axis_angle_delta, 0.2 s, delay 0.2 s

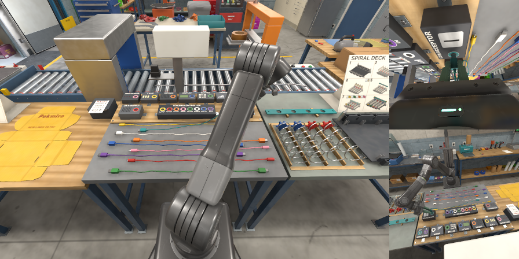R 624 -236 947, -1 64 -77, -100 -2 0, 17. Base. Head 0 45. Camera -86 -2 1452, 71 0 -71, 0 -100 0

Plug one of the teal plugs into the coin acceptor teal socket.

position: 0.0 0.2 -2.0; rotation: 0.12 0.80 -0.59 0.2; gripper: 0.0
